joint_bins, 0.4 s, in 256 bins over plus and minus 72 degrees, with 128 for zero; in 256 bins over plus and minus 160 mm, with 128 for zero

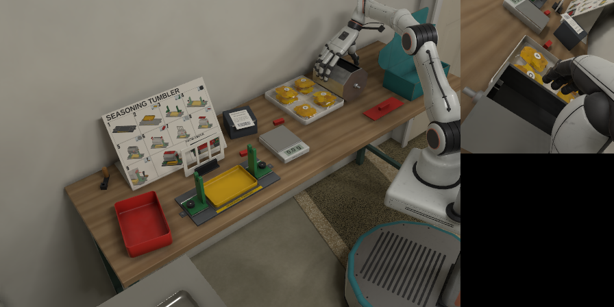R joints 42 44 58 -3 113 -151, 602 -326 102, 0 0 -100, 35 94 0, 136, tips 21 -32 165, 30 165 166, 6 166 167, -18 166 162, -40 162 135. Torso joints 445. Base. Camera -69 1385 1218, 46 -59 -66, -82 -57 -7

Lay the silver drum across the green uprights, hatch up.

128 129 128 128 127 128 255 128 131 129 128 122 132 128 124 131 128 124 131 128 124 132 128 128 128 128
